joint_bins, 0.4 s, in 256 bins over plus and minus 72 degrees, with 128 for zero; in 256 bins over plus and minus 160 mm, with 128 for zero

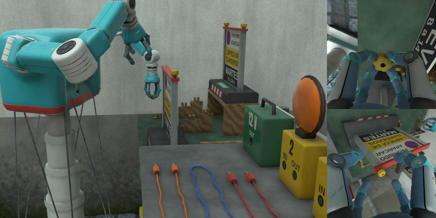R joints 77 48 -34 115 101 -85 22, 390 -69 1169, 9 58 -81, 44 70 56, 68, tips 0 -46 123, 36 0 123, 0 36 123, -36 0 123. L joints 56 113 -90 120 -87 50 90, 268 538 877, 2 0 -100, 30 95 0, 21, tips 0 20 124, 18 0 123, 0 -15 122, -19 0 123. Torso joints 452. Base. Camera 772 -1307 1300, -23 94 -25, 97 23 0

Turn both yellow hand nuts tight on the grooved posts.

140 112 117 106 121 115 55 97 128 135 128 126 128 128 128 126 128 130 128 128 141 132 149 136 141 157 161 14 128 128 128 128 128 128 128 128 128 128 128 128 128 128 128 128
